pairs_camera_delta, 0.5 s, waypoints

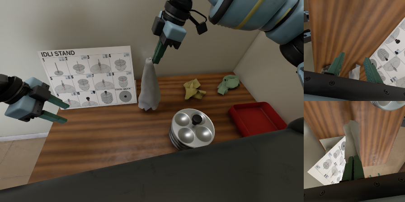R 15 -143 404, -35 61 71, 19 79 -58, 2. L -302 40 404, 33 48 81, -26 -78 57, 49. Base. Camera 562, 0 -60 -80

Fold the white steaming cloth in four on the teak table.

R: position x=-1 y=+0 z=-1 rotation rx=+0.0 ry=+0.1 rz=+0.0 grip=-2 | L: position x=-2 y=+1 z=+0 rotation rx=+0.0 ry=+0.1 rz=-0.1 | base forward=-10 left=+60 turn_left=-1.1
